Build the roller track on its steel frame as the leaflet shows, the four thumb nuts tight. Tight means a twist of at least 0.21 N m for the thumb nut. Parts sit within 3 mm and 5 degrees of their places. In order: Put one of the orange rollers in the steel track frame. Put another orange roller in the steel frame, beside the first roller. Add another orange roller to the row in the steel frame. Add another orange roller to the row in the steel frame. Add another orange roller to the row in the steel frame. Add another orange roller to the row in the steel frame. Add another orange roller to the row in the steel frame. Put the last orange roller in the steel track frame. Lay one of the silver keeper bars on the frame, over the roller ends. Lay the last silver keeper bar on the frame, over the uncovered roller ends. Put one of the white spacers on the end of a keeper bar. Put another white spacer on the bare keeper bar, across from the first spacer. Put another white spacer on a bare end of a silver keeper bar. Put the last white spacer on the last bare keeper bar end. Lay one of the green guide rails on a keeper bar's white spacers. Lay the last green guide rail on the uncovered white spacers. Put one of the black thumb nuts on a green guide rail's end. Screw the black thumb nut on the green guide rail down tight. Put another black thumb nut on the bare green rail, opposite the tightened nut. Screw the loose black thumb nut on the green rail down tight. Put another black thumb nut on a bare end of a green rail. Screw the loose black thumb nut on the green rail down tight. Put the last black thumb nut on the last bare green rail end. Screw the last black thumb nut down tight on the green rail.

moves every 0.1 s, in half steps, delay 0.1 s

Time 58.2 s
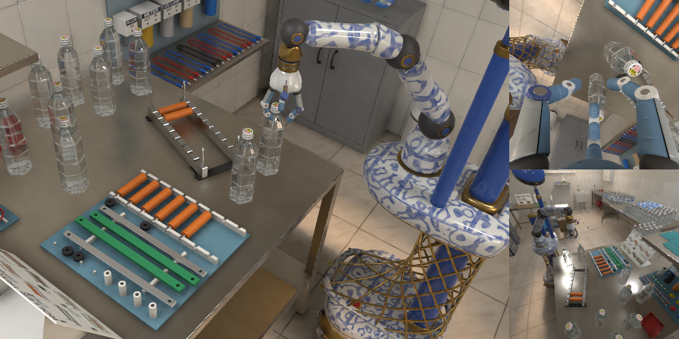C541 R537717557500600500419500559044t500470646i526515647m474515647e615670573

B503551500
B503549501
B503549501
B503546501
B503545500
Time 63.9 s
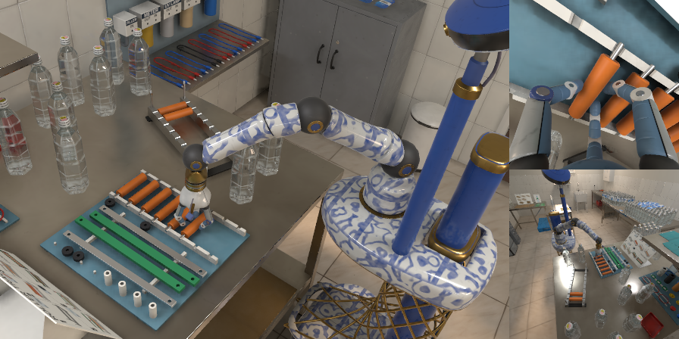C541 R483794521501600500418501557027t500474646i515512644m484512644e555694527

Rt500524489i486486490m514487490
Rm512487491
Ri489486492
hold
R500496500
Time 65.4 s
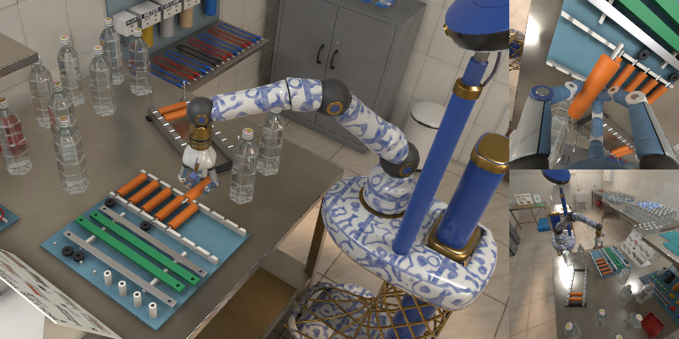C541 R485752519500600500418500558018t500474646i505511641m493511641e566679528

R533380477500498498500
R542382472
R553396464
R560416459
R555444462
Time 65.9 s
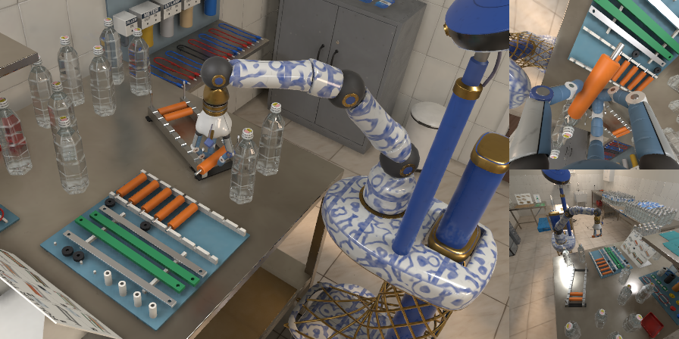C541 R494721512500600500418500557018t500474646i505511641m493511641e573672527

R540472471
R520490485
R507496496
hold
hold
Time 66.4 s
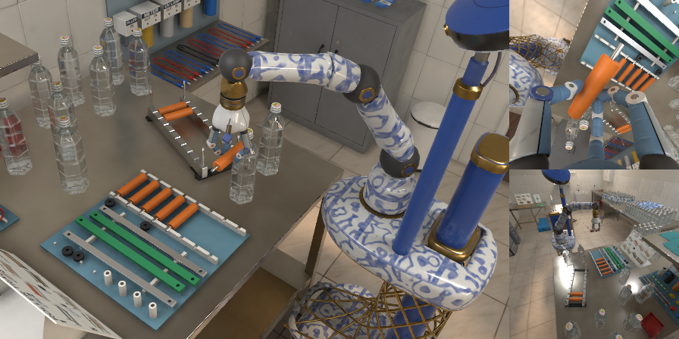C541 R503713506501600500418500557018t500474646i505511641m493511641e580667526

B500499500
B500494500
B499487500
B498480500
B498474501
B498468501
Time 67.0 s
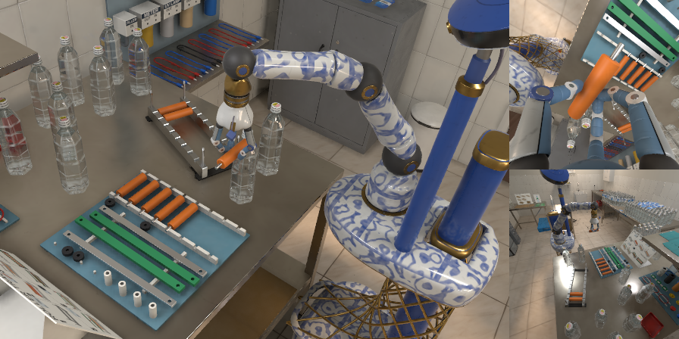C541 R506713510501600500418500557018t500474646i505511641m493511641e583667530

B498462500
B498456500
B497451501
B496448501
B496443501
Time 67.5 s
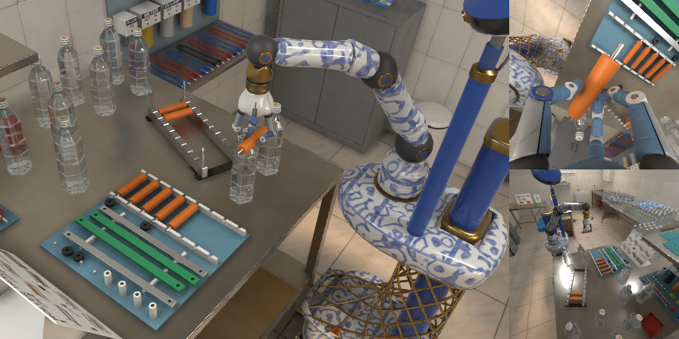C541 R520713526501600500418500557018t500474646i505511641m493511641e596667546

B497441501
B497438501
B496438501
B496438501
B496438501
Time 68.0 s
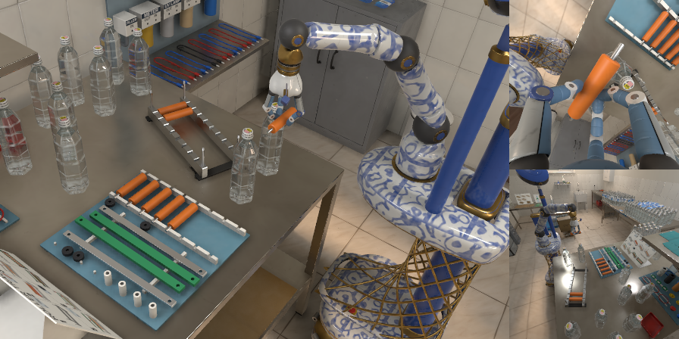C541 R540713551501600500417500556018t500474646i505511641m493511641e617667571

B496438501
B496439501
B496442501
B497447500
B497451500
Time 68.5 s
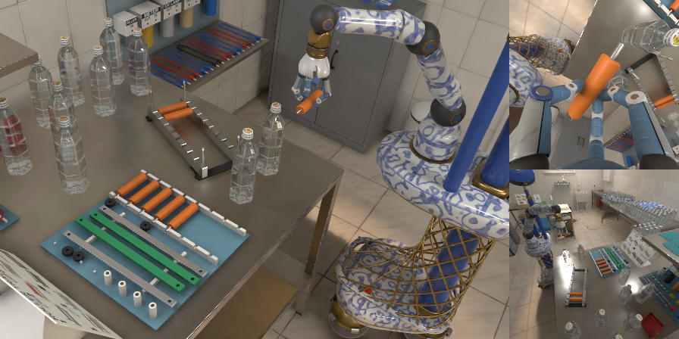C541 R561713576501600500417500556018t500474646i505511641m493511641e637667596

B497456501
B497460501
B498466501
B499473500
B499479500
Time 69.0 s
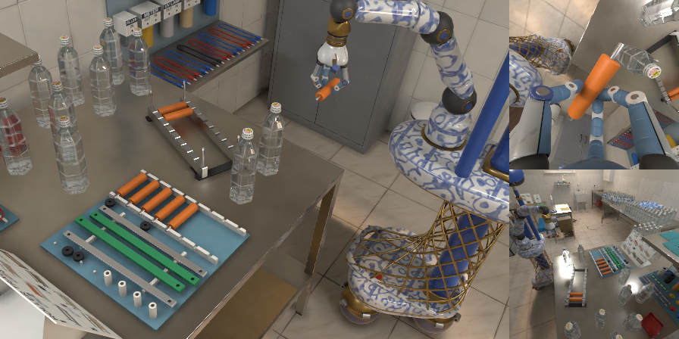C541 R575713593501600500417500556018t500474646i505511641m493511641e651667613

B499486500
B499492500
B501498500
B505500500
B509501500
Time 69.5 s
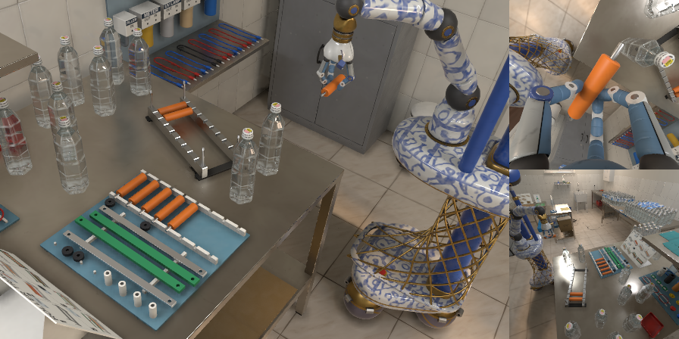C541 R579713598501600500417500556018t500474646i505511641m493511641e655667619

B513501500
B518502500
B523502500
B527502500
B530502500
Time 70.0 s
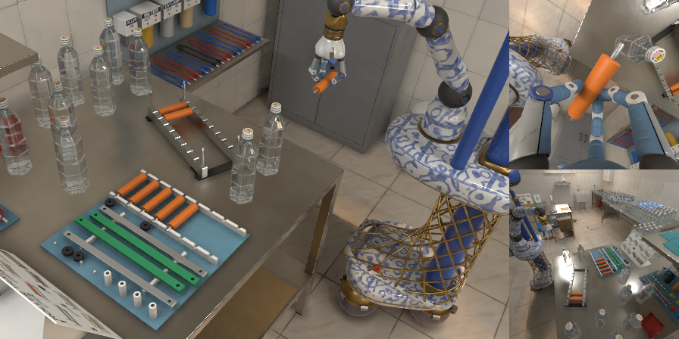C541 R571713603501600500417500556018t500474646i505511641m493511641e646667624

B534503500
B537503500
B540503500
B542503500
B545504501
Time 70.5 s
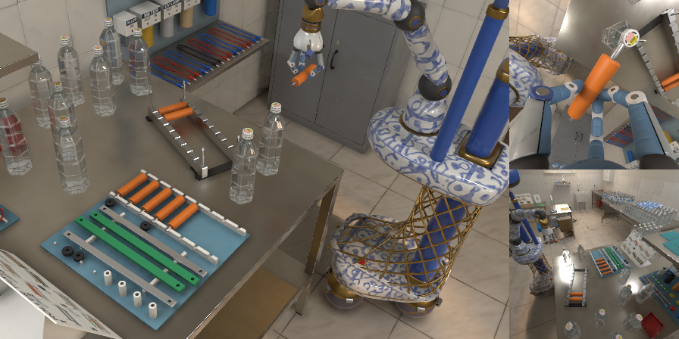C541 R556713612501600500417500556018t500474646i505511641m493511641e633667632

B547504500
B547503500
B548503500
B548504500
B548504500
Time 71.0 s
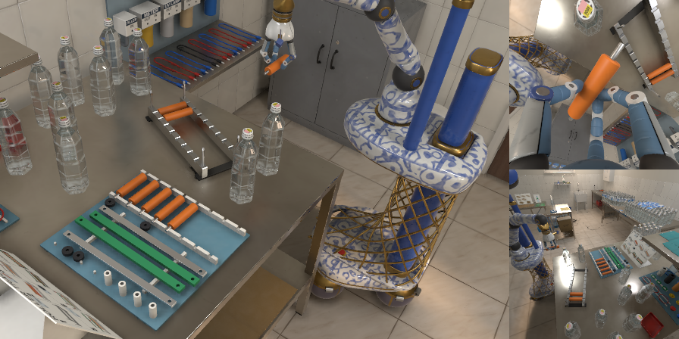C541 R534713624501600500417500556018t500474646i505511641m493511641e611667645

B548504500
B548503500
B546503500
B543503500
B541504501
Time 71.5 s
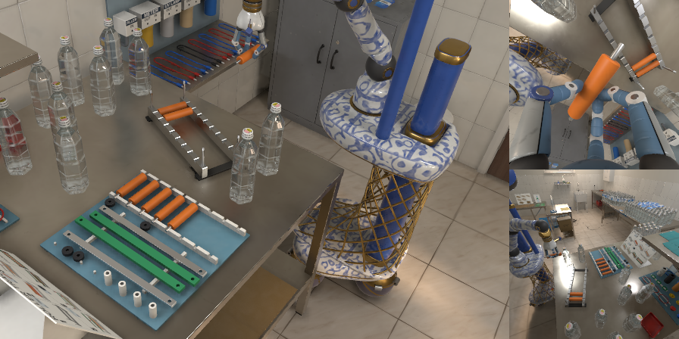C541 R512713638501600500417501556018t500474646i505511641m493511641e589667658

B538503501
B536503500
B532502500
B528502500
B525502500
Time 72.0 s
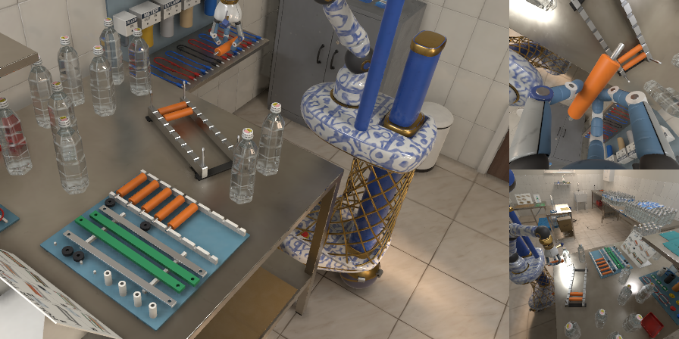C541 R495713647501600500417501556018t500474646i505511641m493511641e572667668

B520502500
B516501500
B511500500
B507500500
hold
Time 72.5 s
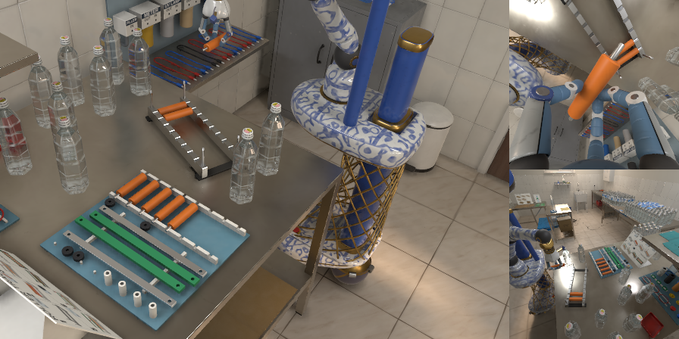C541 R486713652501600500417501556018t500474646i505511641m493511641e563667673

hold
hold
hold
hold
R491516496500502500500
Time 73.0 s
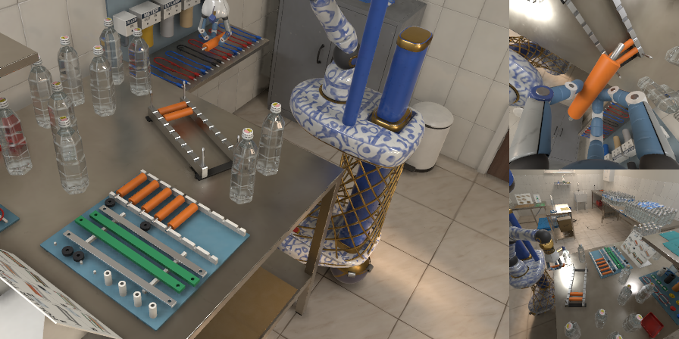C541 R486713653501600500417500556018t500474646i505511641m493511641e563667673

R480536491501504502500
R465564485503508503500
R456584478505514505500
R451600475509518506500
R453606476508520508500
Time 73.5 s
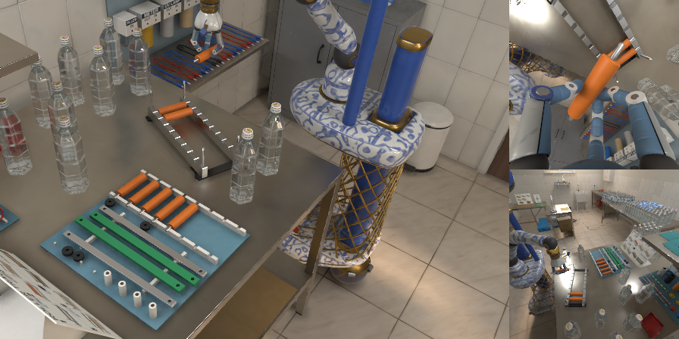C541 R479726650499600503421498561018t500474646i505511641m493511641e558672670

R454610476508520510500
R456610478507522512500
R460614479507522512500
R463616482507520512500
R470612486508518510500
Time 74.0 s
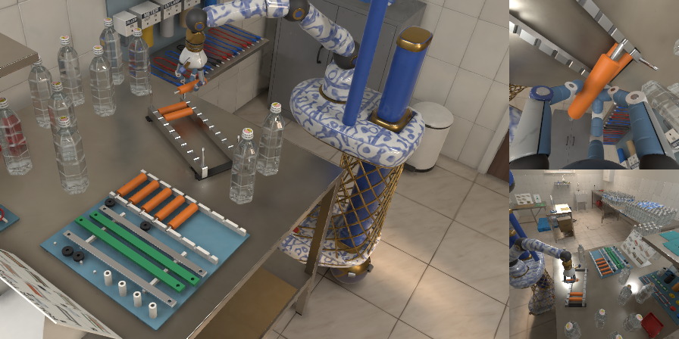C541 R467756644493599512434487574018t500474646i505511641m493511641e549684662

R478604488506514510500
R487578493502510507500
R497550497501506504500
R500524500
R500508500
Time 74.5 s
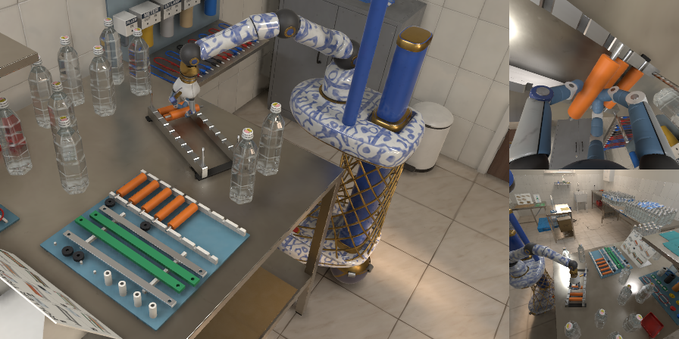C541 R462780642489598518445479581018t500474646i505511641m493511641e543695656

hold
hold
hold
R498510500500498502500
R499522498
R499528498500498500500
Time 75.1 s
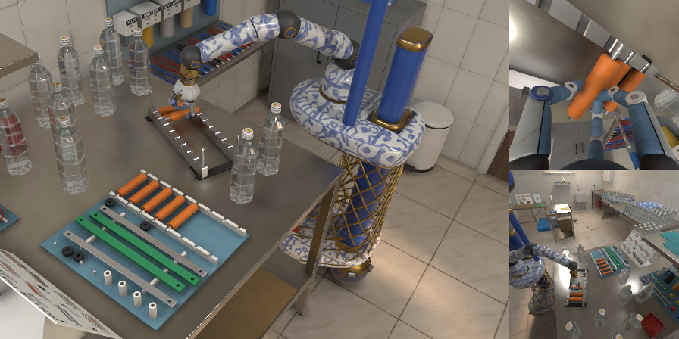C541 R462782642488598517444479580018t500474646i505511641m493511641e543696655

R498526500
R498522500
R500518500
R502510500
hold
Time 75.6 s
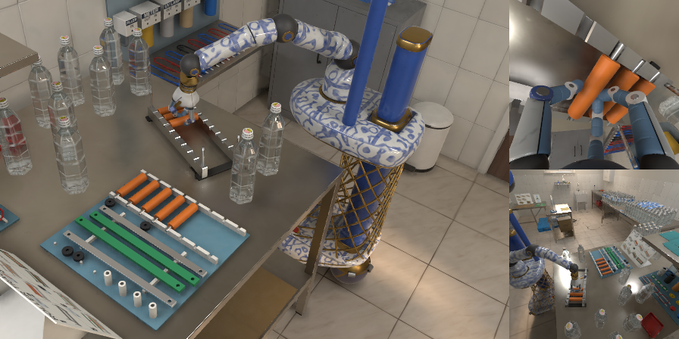C541 R461788642488598517444479580018t500474646i505511641m493511641e542698655

hold
R500500500
Ri489487490m511487491
R500502500t500517493i495491496m505491496
Rt500505498i509499503m492498503
Rt500497501i519504506m482504506
Rt500496501i521505506m481504506
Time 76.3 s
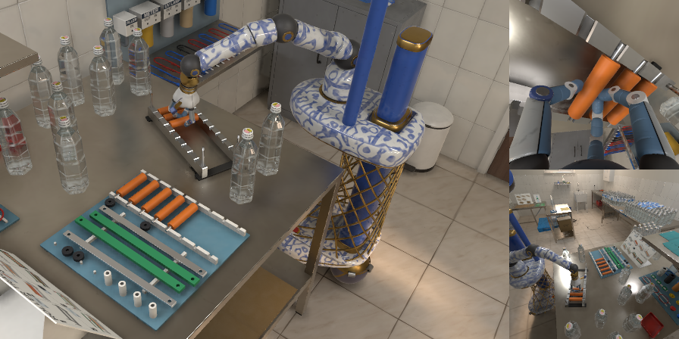C541 R462788642488598517444479580025t500473646i511513643m487513643e542698655

R500500500t500496500i520504504m482505504
R500494500t500497500i512502502m488503502
R500474500t500499500i506501501
R500450502500498500500i501500500
R503418505499494498500t500501500i497499499m501500500
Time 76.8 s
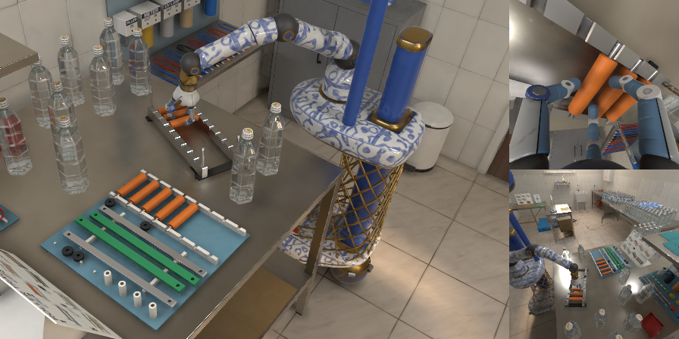C541 R461785642488598517443479580051t500469647i530516647m468516647e542698655

R507390506495490495500i496499499m505499499
R514374512494486492500
R522368520494482490500
R531368531492480490500
R542376539490478489500
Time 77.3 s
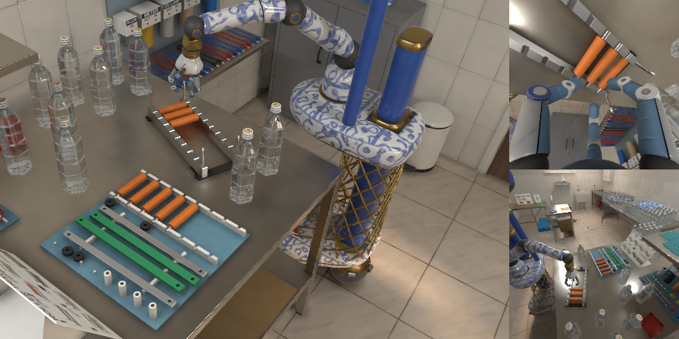C541 R465754645491599511433486573046t500470646i527515646m473516647e547686662

R555386553490478489500
R567400562492480490500
R577420571492482490500
R580440574494486492500
R567466560495490495500m501500500
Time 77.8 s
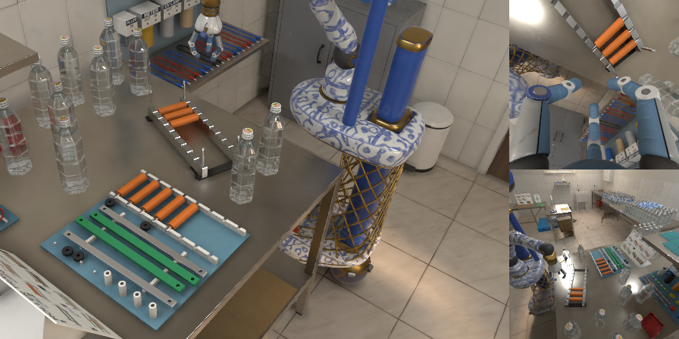C541 R482728660497600501420497560045t500470646i527515646m473516647e562668675

R547484541499494496500
R523496522
hold
R501500502
hold
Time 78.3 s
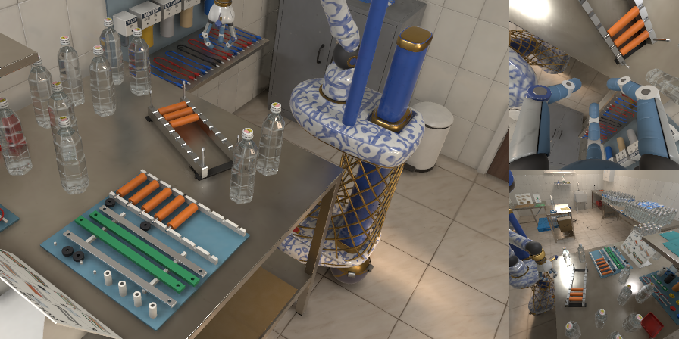C541 R490725667499600500418499557045t500470646i527515646m474516647e572661681

hold
B496500500
B488499500
B478499500
B469499500
B461499500
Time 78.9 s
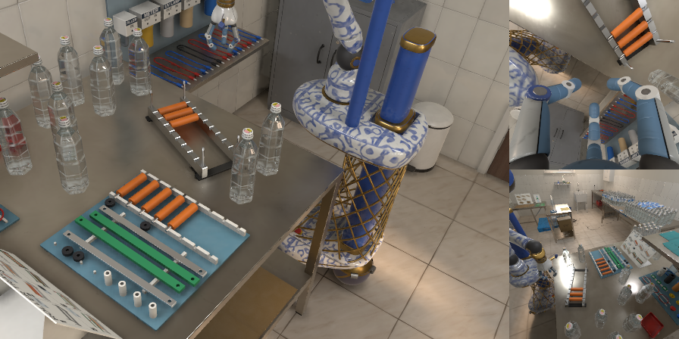C541 R494725665499600500418499557045t500470646i527515646m474516647e576661678

B453498500
B447497500
B442497500
B437497499
B432497499
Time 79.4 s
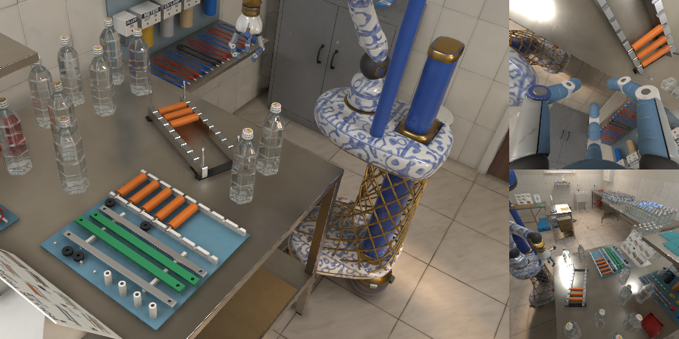C541 R516725651499600500418499557045t500470646i527515646m474516647e598661664

B431497500
B428497500
B428497500
B431497500
B434497500
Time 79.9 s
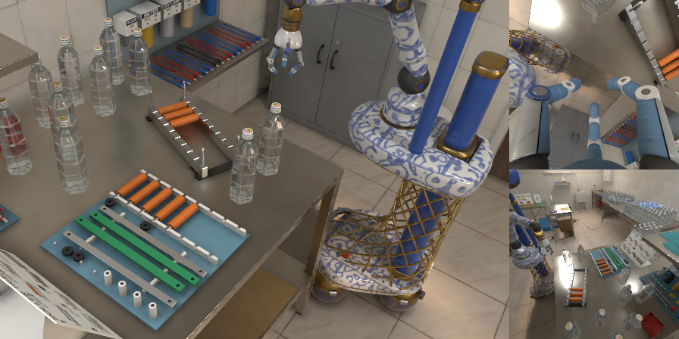C541 R548724631499600500418499557045t500470646i527515646m474516647e629661644

B437497500
B442498500
B447498499
B455498499
B462498500
